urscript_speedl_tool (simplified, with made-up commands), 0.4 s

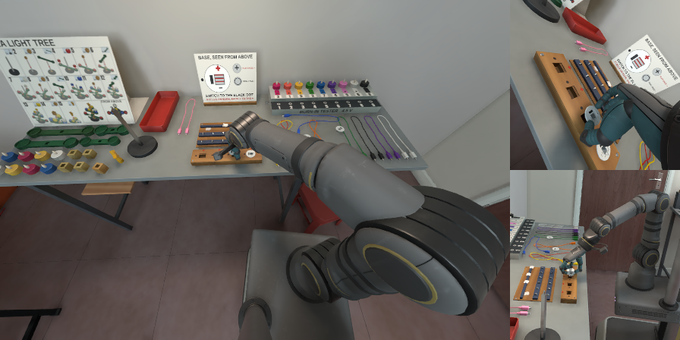R -72 443 376, -1 100 2, -40 -2 91, 16, tips 14 19 90, 14 59 92, 5 37 56. Base. Camera 479, 0 83 56, 100 0 0

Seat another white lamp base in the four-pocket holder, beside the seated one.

speedl(in_tool([-0.004, -0.001, -0.002, 0.00, 0.00, 0.00]), a=5)
rq_move(251)
set_thumb([0.000, 0.000, 0.000])
set_index([0.000, 0.000, 0.000])
set_middle([0.000, 0.000, 0.000])
set_base([0.000, 0.000, 0.000])
